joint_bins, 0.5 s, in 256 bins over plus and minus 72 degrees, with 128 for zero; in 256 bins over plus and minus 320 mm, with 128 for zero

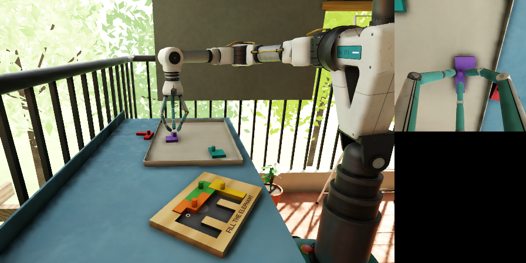R joints 92 53 -84 82 -94 90 -133, 619 -295 55, 0 0 -100, 95 -32 0, 24, tips 0 -19 199, 16 9 199, -16 9 199. Torso joints 231. Base. Camera 465 691 386, 5 -94 -33, -100 -5 0

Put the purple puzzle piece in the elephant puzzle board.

125 128 127 127 127 125 128 34 128 128 128 127 128 128 128 128 128 128 128 128 128
